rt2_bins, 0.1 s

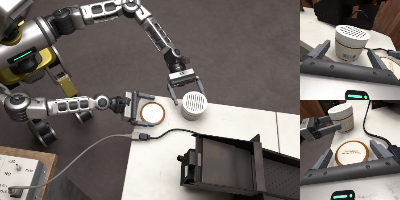R 574 302 32, 58 74 -34, 79 -62 0, 110. L 628 456 52, 94 -32 -11, -32 -95 0, 110. Camera 938 -17 1041, -36 30 -88, 60 80 3

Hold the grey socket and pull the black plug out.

0 129 120 133 125 130 127 32 119 128 131 128 131 135 8
